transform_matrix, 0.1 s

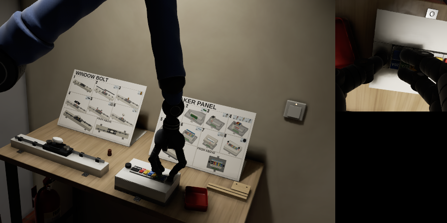R 124 -782 107, 1 -1 -100, 41 91 0, 23, tips 0 -23 177, 15 22 178, -15 21 178. Base. Camera -966 -582 829, 90 -15 -40, -12 -99 9
matrix: -0.910 0.414 0.011 0.124 0.414 0.910 -0.005 -0.782 -0.012 0.000 -1.000 0.107; gripper: 0.023; thumb: 0.000 -0.023 0.177; index: 0.015 0.022 0.178; middle: -0.015 0.021 0.178
base: 0.000 0.000 0.000

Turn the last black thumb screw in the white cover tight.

matrix: -1.000 0.017 0.007 0.116 0.017 1.000 -0.007 -0.779 -0.007 -0.007 -1.000 0.106; gripper: 0.022; middle: -0.015 0.021 0.179
